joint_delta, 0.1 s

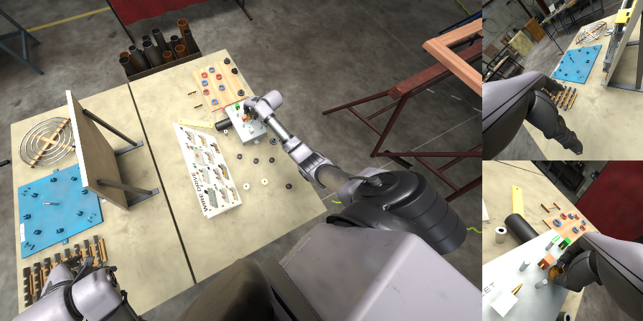R joints 13 20 84 21 -60 -2, 556 -412 88, 1 0 -100, 100 -1 1, 10, tips 15 33 124, 21 59 125, 5 58 124, -12 43 56, -28 40 51. L joints -3 29 140 3 -109 49, 380 393 287, 0 0 -100, -78 -63 0, 96, tips 15 12 123, 26 -105 124, 5 -106 125, -16 -106 122, -40 -102 103. Torso joints 638. Base. Camera 199 -34 842, 24 -21 -95, -66 -75 0

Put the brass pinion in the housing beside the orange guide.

R499498495499504499490t504520493i499489496m500493497r500500500l500500500 L500502501501499501500 B500500500
